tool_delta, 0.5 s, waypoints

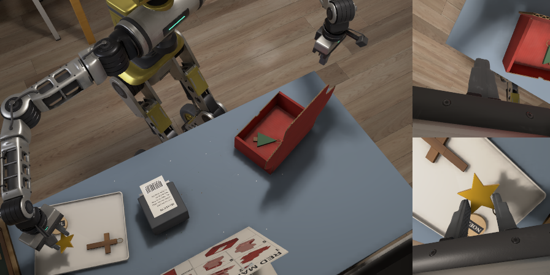R -465 1154 288, 18 98 -10, -46 -1 -89, 35. L 335 1021 814, 0 100 1, -67 0 -75, 0. Base. Camera 1235, -3 88 47, 100 4 0

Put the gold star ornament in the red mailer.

R581400502499500507491 L500500501500500500501 B500500500
